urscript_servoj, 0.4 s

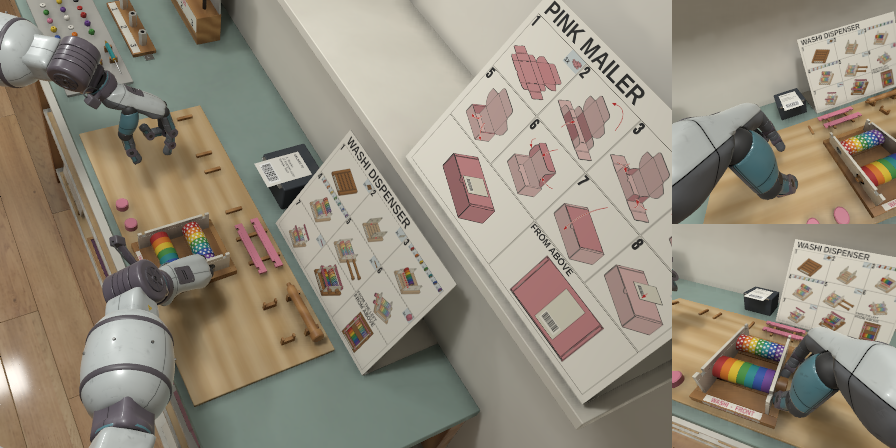R joints 87 46 -90 113 29 -52 92, 683 -39 52, 1 37 -93, 100 -1 0, 13, tips 22 36 153, 24 82 155, 9 56 79. L joints 63 57 -45 112 51 -62 54, 721 238 152, 1 -31 -95, -100 -3 0, 29, tips 22 -24 154, 22 -92 155, 9 -54 92. Torso joints 476. Base. Camera 403 -839 1388, 39 48 -79, 88 -45 16
servoj([1.5133, 0.8071, -1.5662, 1.9746, 0.5142, -0.9131, 1.6110]) # right
rq_move(227) # right
set_thumb([0.022, 0.036, 0.153]) # right
set_index([0.024, 0.082, 0.155]) # right
set_middle([0.009, 0.056, 0.079]) # right
servoj([1.1079, 0.9984, -0.7898, 1.9629, 0.8858, -1.0750, 0.9407]) # left
rq_move(194) # left
set_thumb([0.022, -0.024, 0.154]) # left
set_index([0.022, -0.092, 0.155]) # left
set_middle([0.009, -0.054, 0.092]) # left
set_torso([0.476])
set_base([0.000, 0.000, 0.0000])

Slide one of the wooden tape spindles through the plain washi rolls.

servoj([1.5364, 0.8185, -1.5520, 1.9925, 0.5527, -0.9301, 1.5919]) # right
rq_move(208) # right
set_thumb([0.022, 0.029, 0.153]) # right
set_index([0.023, 0.087, 0.155]) # right
set_middle([0.009, 0.056, 0.086]) # right
rq_move(193) # left
set_thumb([0.021, -0.023, 0.154]) # left
set_index([0.022, -0.091, 0.155]) # left
